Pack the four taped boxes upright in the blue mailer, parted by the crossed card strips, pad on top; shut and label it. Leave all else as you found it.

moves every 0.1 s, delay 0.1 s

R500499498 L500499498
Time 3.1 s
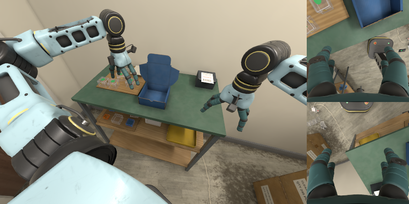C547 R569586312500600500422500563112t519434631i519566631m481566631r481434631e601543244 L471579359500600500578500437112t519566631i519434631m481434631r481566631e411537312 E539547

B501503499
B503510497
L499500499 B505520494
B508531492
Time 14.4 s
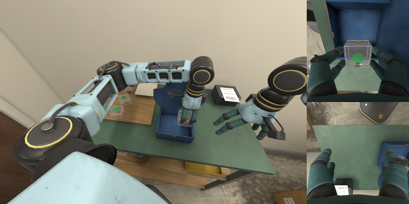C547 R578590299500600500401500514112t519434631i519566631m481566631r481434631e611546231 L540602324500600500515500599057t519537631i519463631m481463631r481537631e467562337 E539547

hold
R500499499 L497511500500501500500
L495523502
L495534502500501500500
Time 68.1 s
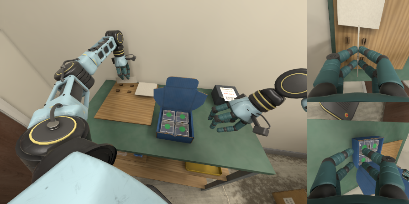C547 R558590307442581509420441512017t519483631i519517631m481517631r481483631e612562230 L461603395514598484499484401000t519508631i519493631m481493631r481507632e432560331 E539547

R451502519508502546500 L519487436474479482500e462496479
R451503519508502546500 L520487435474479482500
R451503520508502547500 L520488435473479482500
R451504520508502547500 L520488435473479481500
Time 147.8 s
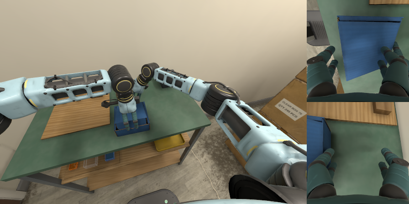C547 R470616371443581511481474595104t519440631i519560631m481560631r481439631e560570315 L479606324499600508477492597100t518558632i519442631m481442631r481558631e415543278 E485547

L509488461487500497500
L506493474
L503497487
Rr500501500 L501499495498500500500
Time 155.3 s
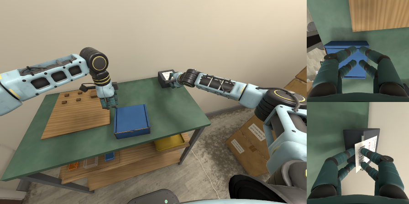C547 R536612401479561576484421559006t519490631i519512631m481513631r481487631e599566303 L456600337500600500482500598005t519511631i519489631m481489631r481510631e410544275 E485547

Rt500505500i500495500m500496500r500504500
Ri500500499m500495500r500504500
Rt500501499i500500499m500501500r500504500
Rr500504500 L499500499
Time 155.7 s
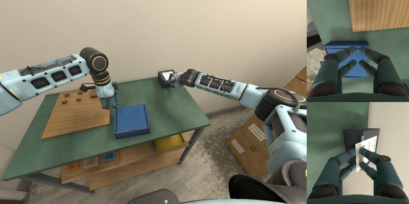C547 R536612401479561576484421559002t519493632i519511632m481511631r481491631e599566304 L456600337500600500482500598005t519511631i519489631m481489631r481510631e410544275 E485547

Rt500502499m500498499
Rt500506498i500493498m500491497r500505498
Rt500510496i500487495m500485494r500510495
Rt500512494i500483492m500481491r500513492
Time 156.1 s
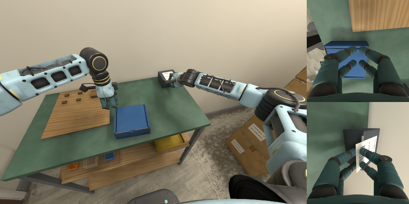C547 R536612401479561576484421559001t519494631i519511631m481510631r481494631e599566303 L456600337500600500482500598005t519511631i519489631m481489631r481510631e410544275 E485547

Rt500511495m500482492r500512493
Rr500511494
Rm500483493
hold
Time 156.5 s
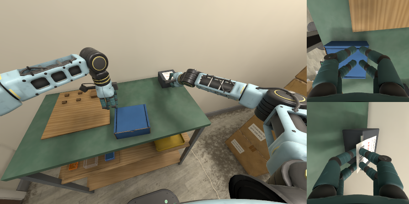C547 R536612401479561576484421559000t519496630i519510630m481509631r481495630e599566303 L456600337500600500482500598005t519511631i519489631m481489631r481510631e410544275 E485547

hold
R501492495
R501484492
R499475489
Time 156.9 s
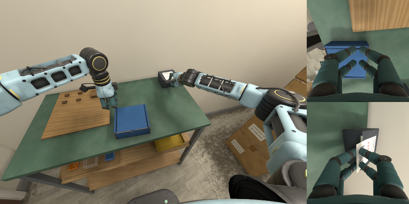C547 R536611401479561576483421559000t519496630i519509630m481509631r481496630e600565303 L456600337500600499482500598005t519511631i519489631m481489631r481510631e410544275 E485547

R495468485499500500500t500508496m500483491
R485463487
R475464488
R467468483
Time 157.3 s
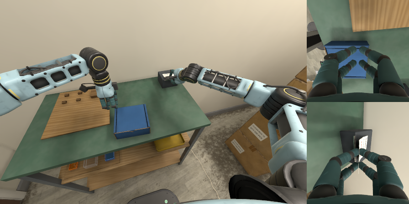C547 R534601398479561576484421559000t519497630i519509630m481507631r481496629e600562303 L456600337500600500482500598005t519511631i519489631m481489631r481510631e410544275 E485547

R465474474e490492508
R463482461499501500500e491493507
R462490451499502499500e490496507
R461495445e488498508
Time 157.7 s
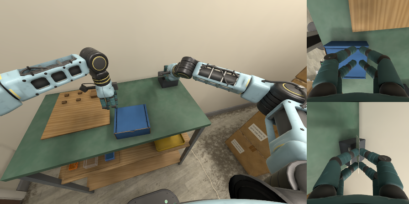C547 R524593390479562576484421560000t519497630i519509630m481507630r481495629e599560304 L456600337500600499482500598005t519511631i519489631m481489631r481510631e410544275 E485547

R459498443498502499500
R459500442498502500500
R459500441498502500500
R460499441498502500500
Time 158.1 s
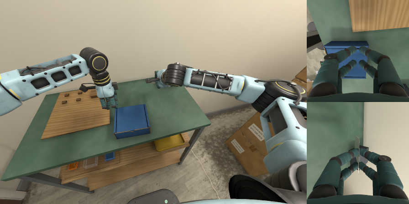C547 R510592370481563575485423562000t519497630i519509630m481507630r481495629e592560308 L456600337500600500482500598005t519511631i519489631m481489631r481510631e410544275 E485547

R460499441498502499500
R460499442498502499500e457502516
R459500442498502499500e451502515
R459499442498503500500e446502513
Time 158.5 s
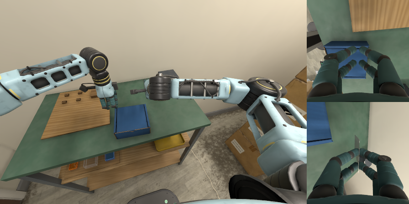C547 R497592351483565574486424563000t519497630i519509630m481507630r481495629e580561314 L456600337500600500482500598005t519511631i519489631m481489631r481510631e410544275 E485547

R459499441e442503510
R460499441498502500500e439503506
R463499445498502499500e441497503
R474499460e458495501
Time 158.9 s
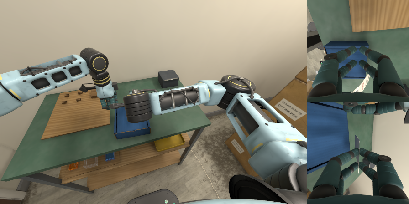C547 R485592334485566574487425565000t519497630i519509630m481507630r481495629e565562316 L456600337500600500482500598005t519511631i519489631m481489631r481510631e410544275 E485547

R486499478
hold
hold
hold
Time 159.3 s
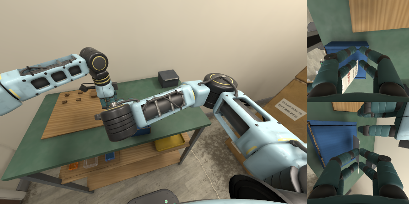C547 R478592324487567573487426566000t519497630i519509630m481507630r481495629e554560316 L456600337500600500482500598005t519511631i519489631m481489631r481510631e411544275 E485547

hold
hold
hold
R502500499
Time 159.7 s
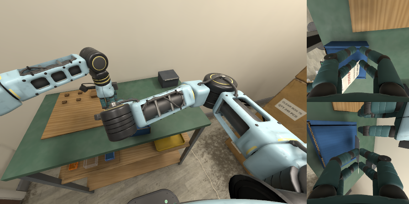C547 R478592324487567573487426566000t519497630i519509630m481507630r481495629e554560316 L456600337500600500482500598005t519511631i519489631m481489631r481510631e411544275 E485547

hold
hold
hold
hold
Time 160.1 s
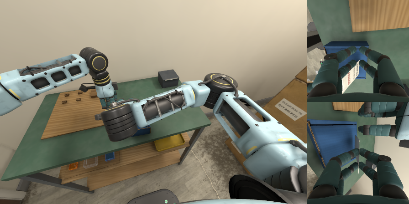C547 R479592324487567573487426566000t519497630i519509630m481507630r481495629e555561316 L456600337500600500482500598005t519511631i519489631m481489631r481510631e411544275 E485547

R500507499
R501514499
R501520497
R502521495
R502521493
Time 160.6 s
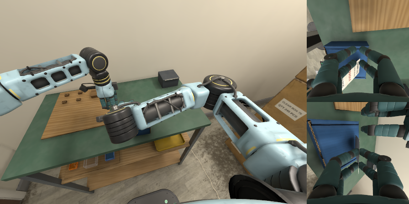C547 R479596324487567573488426566000t519497630i519509630m481507630r481495629e555563316 L456600337500600500482500598005t519511631i519489631m481489631r481510631e411544275 E485547

R502520491 L504500499
R502520490 L519504502501500500500
R502520490 L537509505502500500500e525501514
R502520491 L550513508503500500500
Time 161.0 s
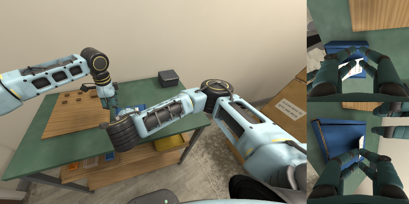C547 R479603322487567573487426566000t519497630i519509630m481507630r481495629e555567315 L459601337500600500482500598005t519511631i519489631m481489631r481510631e414544277 E485547

R503519491 L552515508503500501500
R502513493 L539518505
L524520501
R500502498 L510520498
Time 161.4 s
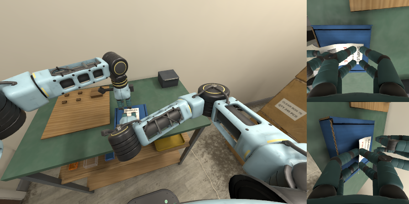C547 R479609319487567573488426566000t519497630i519509630m481507630r481495629e553570315 L473606340499600502482498598005t519511631i519489631m481489631r481510631e423546282 E485547

L504519496501500499500
L501515497
L500512498
L500507499
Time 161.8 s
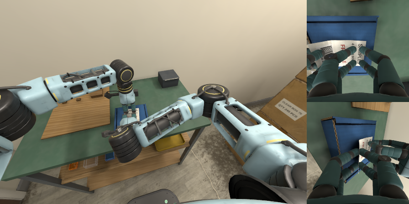C547 R480609319487567573487426566000t519497630i519509630m481507630r481496629e554570315 L476612339499600503482497598005t519510631i519489631m481489631r481510631e424549282 E485547

hold
Lt500501500
hold
hold
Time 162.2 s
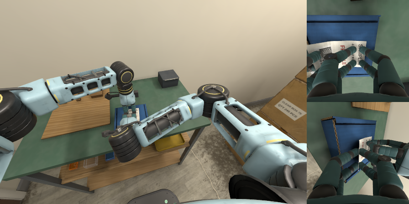C547 R479609320487567573487426566000t519497630i519508630m481507630r481496629e554570315 L475613340499600503482496598005t519510631i519489631m481489631r481510631e424549283 E485547

Rt500504498i500492497m500492496r500505498 Lt500501501r500501501
Rt500501500i500501500m500500501r500499500 Li500499501m500499501
Rt500498500i500502500m500502500r500498500
Rt500496500i500504500m500504500r500496500
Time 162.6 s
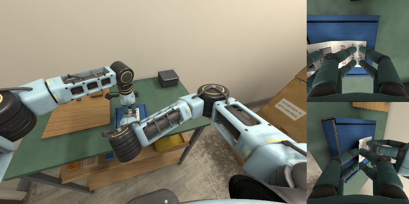C546 R479609320487567573487426566000t519496630i519509630m481508631r481495629e554570315 L475613340499600503482497598005t519510631i519489631m481489631r481510631e424549283 E485547

Rt500490500i500507500m500507500r500492501 Lt500502501
Rt500489500i500505500m500505500r500490501
Rt500490500i500501500r500490501 Lr500502501
Rt500494500r500491502
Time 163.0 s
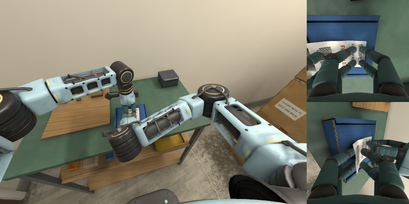C546 R479609320487567573488426566013t518486631i519515630m481514631r481487630e554570315 L475613340500600503482497598005t519510631i519489631m481489631r481510631e424549283 E485547

R501500497t500498500i500500501m500499500r500496501e501497501
R501499495t500506498i500495498m500493497r500507498
R502499493t500510497i500489496m500487495r500515495
R502499491t500511497i500486494m500485494r500517494 Lt500503501i500498501
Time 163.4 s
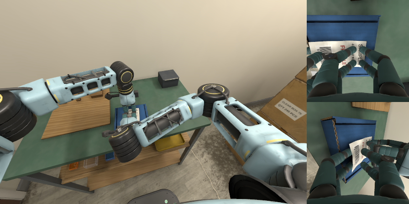C547 R480610319487567573488426566014t518484631i519514631m481512630r481484630e554569315 L476613340500600503482497598005t519510631i519489631m481489631r481510631e424549283 E485547

R502499491i500490496m500490496r500511496
R502499492t500503499i500497499m500494498r500506498 Lm500499501r500503501
R501499493t500500501i500500501m500497499r500502499
R501499494t500498501i500502501m500499500r500499500 Li500500501
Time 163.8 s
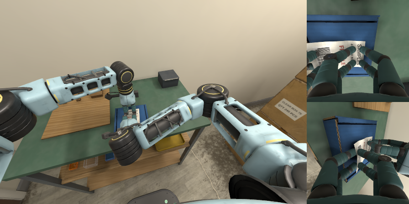C547 R480610318487567573488426566000t519492629i519506628m481506629r481492629e553570315 L476613339500600503482497598007t519511631i519488631m481488631r481511631e424549282 E485547

R501498494t500497501i500503501m500501500r500499500
R501498494i500504501r500498500 Li500501501
R501498494m500502501r500497501 Lm500501500
Rt500498500i500503501m500503501 Lr500502500
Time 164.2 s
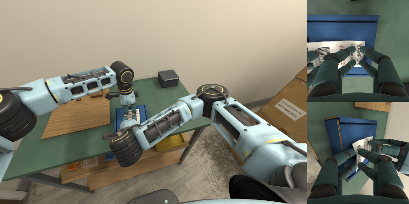C547 R480610317487567573488426566004t518489630i519510629m481507629r481491630e553570315 L476613339500600503482497598008t519512631i519488632m481488632r481511631e424549282 E485547

R501498494i500503501
R501498494m500503501r500498500 Li500502500
R501499494i500502501 Lr500499500
Rr500498500 Lt500501500
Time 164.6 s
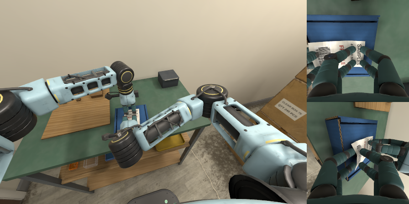C547 R480610317487567573488426566008t518488631i519512630m481510630r481489631e553570315 L476613339499600503482497598008t519512631i519488632m481488632r481513631e424549282 E485547

Rr500498500
Rt500498501i500502501m500504501r500497500 Lm500501500r500499500
R500498497500500500500r500496500 L499505500i500502500r500499500
Lt500500501m500501499
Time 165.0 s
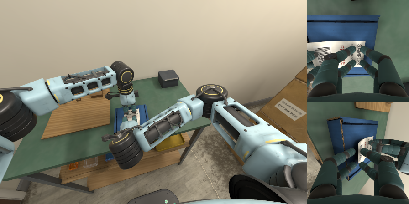C547 R480610316486567573487426566010t518487631i519513631m481511630r481488631e553570315 L476613339500600503482497598008t519512631i519488632m481488631r481512631e424549283 E485547

R500499499r500498500 Lt500499500i500503499m500501499
Rr500500501 Lr500499500
Rr500501500
Lm500499500
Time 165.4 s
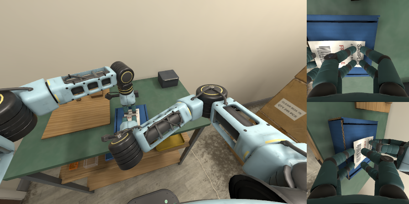C546 R480610316486567573487426566013t518486631i519515631m481514631r481485631e553570315 L475613340499600503482497598005t519511631i519490631m481490631r481510631e424549283 E485547

Li500501500r500501500
hold
R500500498 Lr500502500
R501500495 Li500500501
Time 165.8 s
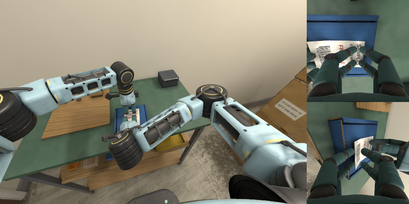C546 R480610316486567573488426566013t518486631i519515631m481514631r481485631e552570315 L475613340499600504482496598005t519511631i519490631m481489630r481510631e424549283 E485547

R505499491e500497501 Lm500500501r500502501
R514496488e505490503 Lr500501501
R525493490e514477506 L499504498t500505501i500494501m500495501r500505501
R538491499e531469507 L500503496t500506500i500492500m500494500r500506500
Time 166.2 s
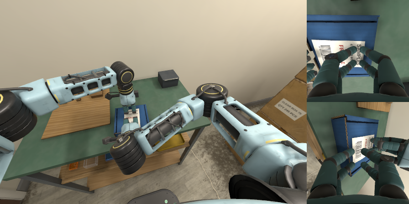C546 R483609313486567573488426566013t518486631i519515631m481514631r481486631e553569315 L476613340499600503482496598005t519511631i519491631m481489631r481511631e424549283 E485547

R547489510t500491500i500509500m500509500r500491500e549469505 L500502494500499500500t500511500i500486500m500488500r500511500
R553489519499501500500t500481500i500519500m500519500r500481500e565476499 L500502493t500511501i500486501m500487501r500512501
R555489526496501499500r500483500e578480491 L501502492t500514501i500484501m500485501r500514501
R554489532491501498500e584481481 L501502492t500509500i500485500m500486500r500508500
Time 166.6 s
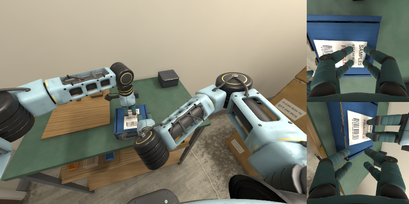C547 R500605317486568572488426567043t518470632i519529632m481528631r481472631e573558316 L476613338499600504481496598027t519523631i519480630m481480630r481523631e422549282 E485547

R552488535486500497500 L502503491t500510500i500481500m500482500r500507500
R551487537483500497500 L501503490t500503500i500483500m500483500
R544488533485500497500 L501503490t500505500i500482500m500482500r500507500
R529491522490500498500 L501503491t500504500i500491500m500487499r500506500
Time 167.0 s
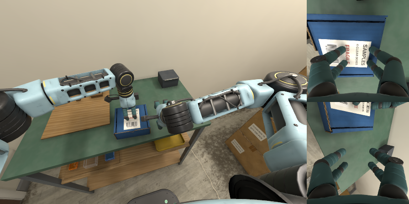C547 R517602329488579560485439578051t518467631i519533631m481533631r481467631e598553305 L476613335499600504481496598055t519533631i519462630m481463630r481532631e421549281 E485547

L500503491t500508500i500490500m500487499r500510500
L500503491t500507500m500495500r500509500
L500503491t500511499i500490500m500499501r500512499e498498499
L500503492t500509499m500503501r500511499
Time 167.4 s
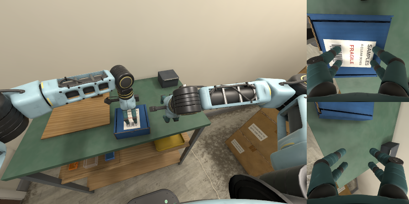C547 R520600332489582556484443581051t518467631i519533631m481533631r481467631e602553303 L477613333499600504481496598071t519542631i519454630m481453630r481541631e420548281 E485547

L500503492t500512499i500488500m500499501r500514499
L500503492t500504500m500497501r500506500
L501502492t500500501i500501501r500500501
Lt500497501i500506501m500492501r500497501
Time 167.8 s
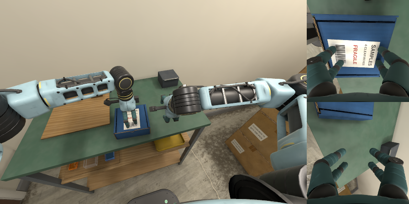C547 R520600332489582556485443580051t518467631i519533631m481533631r481467631e602553303 L477613331500600503481497598090t519551630i519444630m481458631r481552630e419548280 E485547

Li500507501m500491501
Lt500498500m500491500r500498500
Lm500492500r500498500
L499503498r500498500
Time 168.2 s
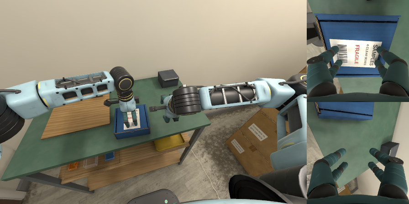C547 R520600332489582556485443580051t518467631i519533631m481533631r481467631e602552303 L477613330500600503481497598082t519548631i519450631m481452631r481549631e419548280 E485547

L499502498t500497500i500503500m500499500r500496500
L498492498t500491501i500512501m500513501r500487501
L495479497t500480499i500529498m500530498r500471498
L481470490500500500500t500475497i500537494m500539494r500464494
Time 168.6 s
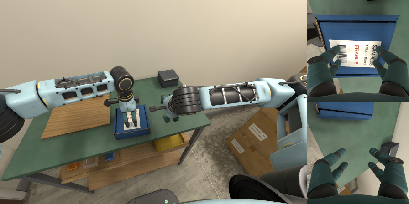C547 R520601331489582556485443581051t518467631i519533631m481533631r481467631e602552302 L477611330499600503481497598061t519539631i519462632m481460632r481537632e418547280 E485547

L464469482499500500500t500507499i500492499m500494499r500509499e468485481
L450473474t500516501i500480501r500521501e456485471
L453479475
L469488483
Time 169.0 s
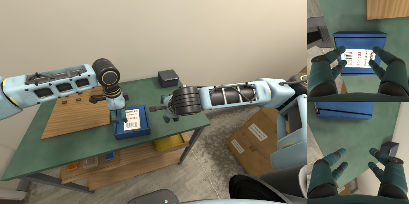C547 R520601331489582556485443580051t518467631i519533631m481533631r481467631e603553303 L464602324500600503481497598069t519544631i519459631m481458631r481541631e406542272 E485547

L486495492498500500500
hold
hold
hold
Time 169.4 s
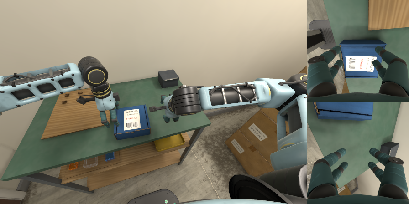C547 R520601332489582556485443580051t518467631i519533631m481533631r481467631e602553303 L460601322500600501481499598074t519546631i519455631m481455631r481545631e404542270 E485547

hold
L473490485
L451481474499500500500
L452482474
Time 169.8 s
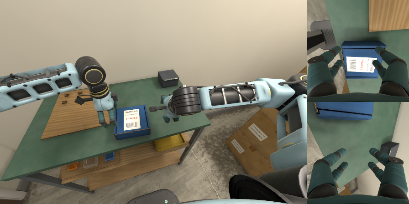C547 R520601331489582556485443581051t518467631i519533631m481533631r481467631e602553302 L457599320500600501481499598074t519546631i519455631m481455631r481545631e402542269 E485547

L470489483
L489496493
hold
hold
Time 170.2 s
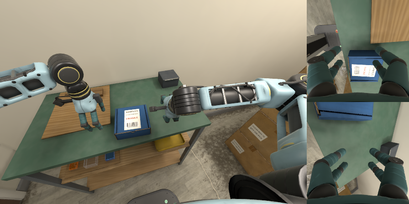C547 R520601332489582556484443580051t518467631i519533631m481533631r481467631e603553303 L447596315500600500481500598075t519546631i519455631m481455631r481545631e394541260 E485547

hold
hold
hold
hold
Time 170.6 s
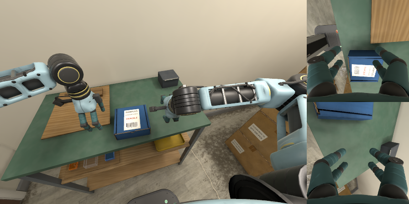C547 R520601332489582556484443580051t518467631i519533631m481533631r481467631e603553303 L447596315500600500481500598075t519546631i519455631m481455631r481545631e394541260 E485547

hold
hold
hold
L500499498
